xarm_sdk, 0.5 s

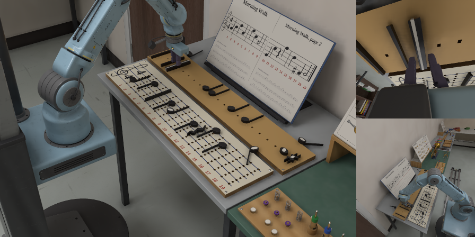R 581 157 32, 0 -1 -100, 0 -100 1, 24. Base. Camera -312 -1283 1038, 42 67 -61, 84 -54 -1
arm.set_servo_cartesian([580.8, 157.2, 32.1, 179.5, -0.2, 0.2])
arm.set_gripper_position(283)
base.move(0.0, 0.0, 0.0)

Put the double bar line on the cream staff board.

arm.set_servo_cartesian([581.0, 154.4, 14.7, 179.5, -0.1, -0.2])
arm.set_gripper_position(142)
base.move(0.0, 0.2, 0.0)
